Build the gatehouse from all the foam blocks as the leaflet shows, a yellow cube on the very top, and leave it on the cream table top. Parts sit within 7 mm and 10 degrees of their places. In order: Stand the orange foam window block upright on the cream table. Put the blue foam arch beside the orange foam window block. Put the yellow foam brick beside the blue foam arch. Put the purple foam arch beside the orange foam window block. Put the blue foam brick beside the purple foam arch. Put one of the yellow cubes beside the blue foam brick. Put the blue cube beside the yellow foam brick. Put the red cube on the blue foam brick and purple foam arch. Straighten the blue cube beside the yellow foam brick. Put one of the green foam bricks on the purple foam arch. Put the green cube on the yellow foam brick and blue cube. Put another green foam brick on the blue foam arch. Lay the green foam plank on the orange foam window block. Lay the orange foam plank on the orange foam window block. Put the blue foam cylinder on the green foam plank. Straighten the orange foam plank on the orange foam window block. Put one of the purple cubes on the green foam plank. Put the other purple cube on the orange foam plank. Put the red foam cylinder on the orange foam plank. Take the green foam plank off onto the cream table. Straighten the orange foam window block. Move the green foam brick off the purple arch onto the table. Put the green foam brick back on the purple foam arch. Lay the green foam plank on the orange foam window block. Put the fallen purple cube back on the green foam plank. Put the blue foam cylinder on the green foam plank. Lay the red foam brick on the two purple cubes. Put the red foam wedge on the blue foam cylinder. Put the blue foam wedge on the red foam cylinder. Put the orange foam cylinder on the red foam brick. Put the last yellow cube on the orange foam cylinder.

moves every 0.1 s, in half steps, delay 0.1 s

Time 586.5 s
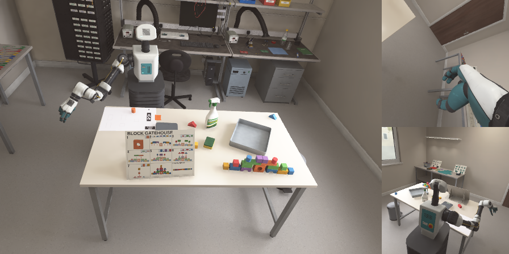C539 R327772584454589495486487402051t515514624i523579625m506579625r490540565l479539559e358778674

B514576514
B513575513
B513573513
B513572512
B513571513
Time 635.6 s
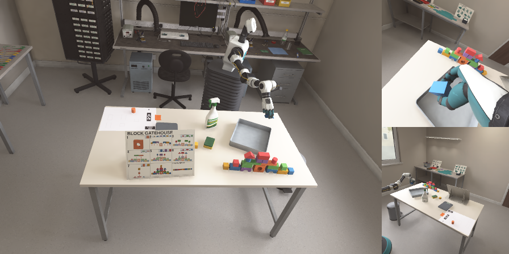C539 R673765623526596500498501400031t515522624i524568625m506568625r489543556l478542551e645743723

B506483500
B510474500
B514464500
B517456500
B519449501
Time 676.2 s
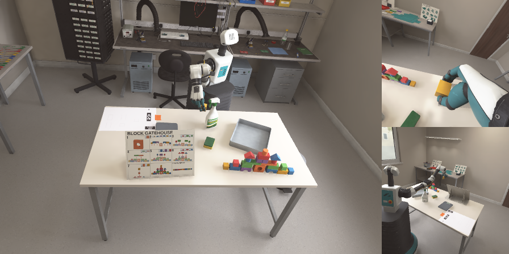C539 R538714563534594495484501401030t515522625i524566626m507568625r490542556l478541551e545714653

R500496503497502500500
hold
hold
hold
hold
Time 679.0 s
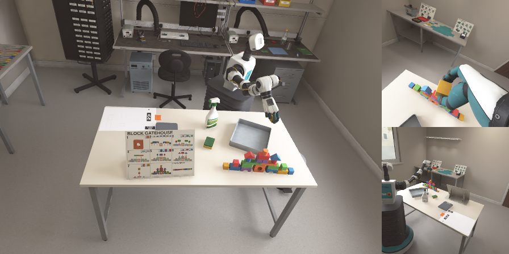C539 R642714544534594504511500401031t515522625i524566626m506568625r489543556l478542551e623715631

hold
hold
hold
hold
hold
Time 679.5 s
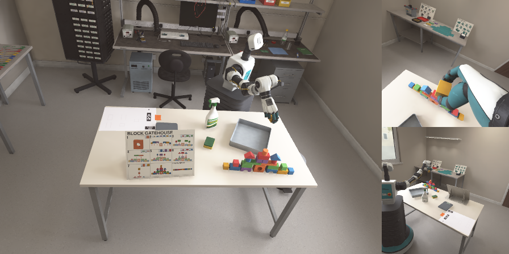C539 R642714544534594504511500401031t515522625i524566626m506568625r489543556l478542551e624715632

hold
R499496506
hold
hold
R500512500
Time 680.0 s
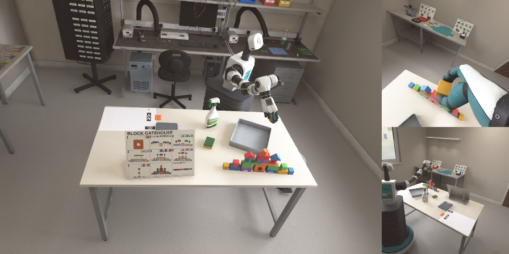C539 R642714544534594504511500401031t515522625i524566626m506568625r489543556l478542551e624715632

R498536491500504500500
R500566480500506500500
R501586472500508500500
R503598468500508500500
R503604465499510498500
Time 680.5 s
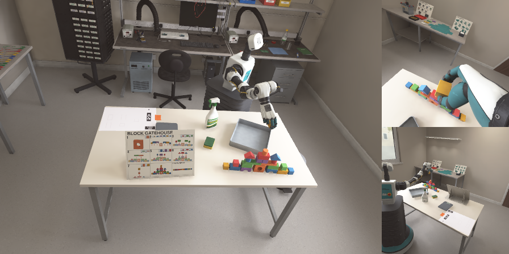C539 R642727539534594503507500400031t515522625i524566626m506568625r489543556l478542551e622727630

R503600468499510498500
R501594469500508500500
R502578476500506500500
R501562482498506501500
R501538492
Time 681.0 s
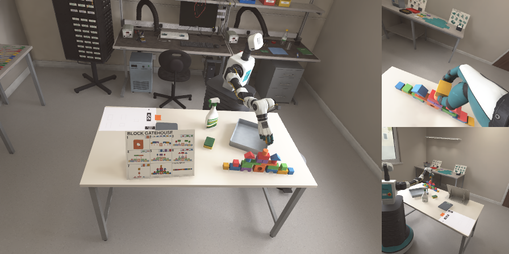C539 R642750531534594501501501400031t515522625i524566626m506568625r489543556l478542551e621736630

R500516497
hold
hold
hold
hold
hold
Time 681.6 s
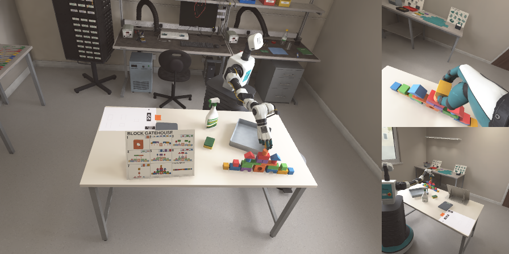C539 R642754529534594500499500400031t515522625i524566626m506568625r489543556l478542551e621737630

R501494507
hold
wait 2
R498512507500504497500
R498526507499508496500
R497532505500510497500
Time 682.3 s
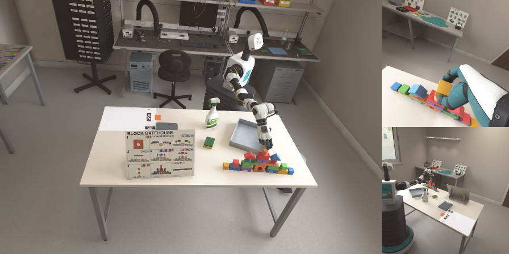C539 R642755530535594499498500400031t515522625i524566626m506568625r489543556l478542551e620741630

R497522505500506497500
R498514504
R499512506
hold
hold
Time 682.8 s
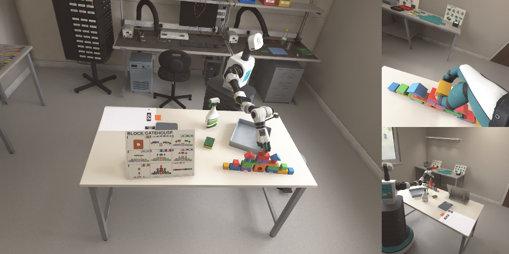C539 R642761530536593498495500400030t515522625i524566626m506568625r489543556l478542551e618746630

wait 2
Rt502509498i499494498m500497499
Rt500502500i500499500m500499500
Rt500499500i500502500m500502500
Rt500497500i500504500m500504500
Rt500494500i500509500m500507500r500499501l500500501
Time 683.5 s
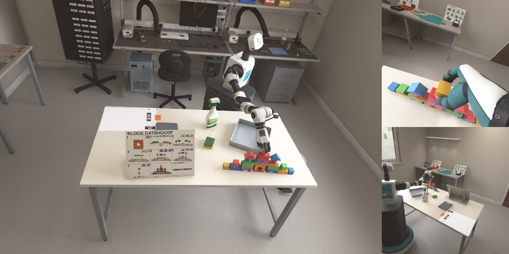C539 R642761530536593498494500400035t515520625i524569626m506570625r489543556l478542551e618745630

Rt500490500i500514499m500510500r500498504l501498503
Rt500495500i500510499l501497504
Ri499504499r500499507l500499504
Rl500499503
Ri500499500
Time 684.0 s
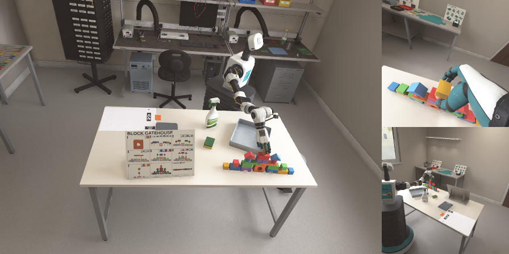C539 R642761530536593498495500400052t515513625i524581625m506580625r490541562l478540556e618746630

R498492504r500500502l501500502
R498480504r500500502l501500502
R499464506
R502446509l501500502
R509432511
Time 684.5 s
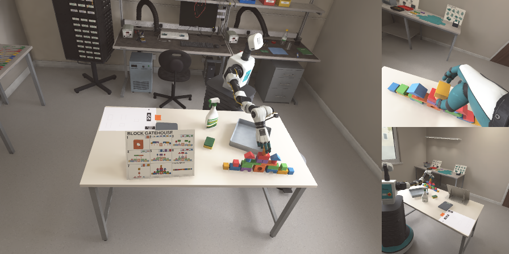C539 R642756530536593498494500400052t515513625i524580625m506580625r490541566l479539559e619742630

R520416520l500500501
R532408528r500499500
R540406535
R543412535
R539426533
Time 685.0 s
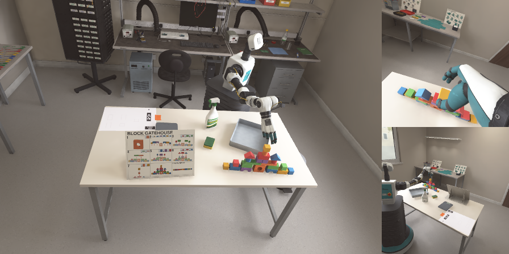C539 R650736535536593498494500400052t515513625i524580625m506580625r490540566l478539560e627730631

R530444525
R515466516500502500500
hold
hold
hold
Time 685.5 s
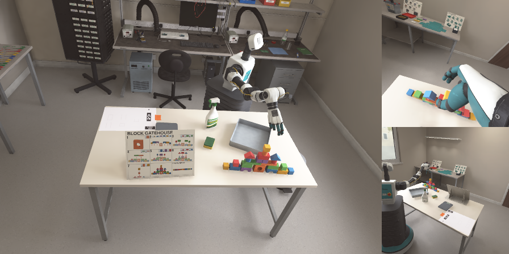C539 R654729538536593498494500400052t515513625i524580625m506580625r490540566l478539560e630725632

hold
hold
hold
hold
hold
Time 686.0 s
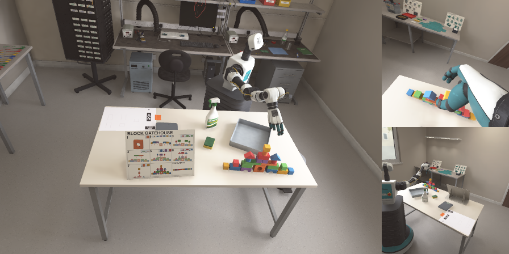C539 R654729538536593498494500400052t515513625i524580625m506580625r490540566l478539560e630726632

hold
hold
hold
hold
hold
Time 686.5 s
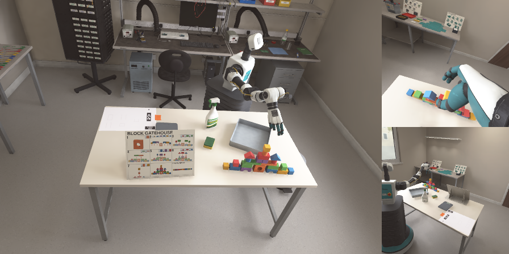C539 R654729538536593498494500400052t515513625i524580625m506580625r490540566l478539560e630726632

done
